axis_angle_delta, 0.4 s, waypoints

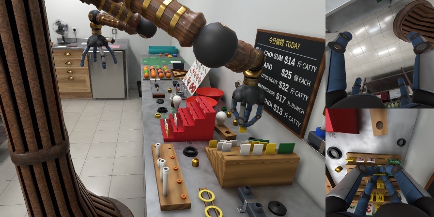R 688 -401 151, 1 -1 -100, 41 -91 1, 6, tips 0 -12 178, 11 -1 179, -1 13 177, -13 1 178. L 299 502 278, 0 0 -100, 0 -100 0, 195, tips 0 110 179, 110 0 179, 0 -110 179, -110 0 179. Base. Camera -86 -1006 602, 46 79 -39, 87 -50 2

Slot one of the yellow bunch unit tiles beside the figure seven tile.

right position: -6.1 7.0 7.2; rotation: 0.00 0.02 1.00 26.3; gripper: 0.0; thumb: 0.0 1.0 -0.6; index: -1.6 0.1 -1.0; middle: 0.1 -1.4 -0.9; ring: 1.7 -0.3 -1.0
left position: 0.0 0.0 0.0; rotation: -0.65 -0.75 -0.12 0.1
base: 0.0 0.0 0.0
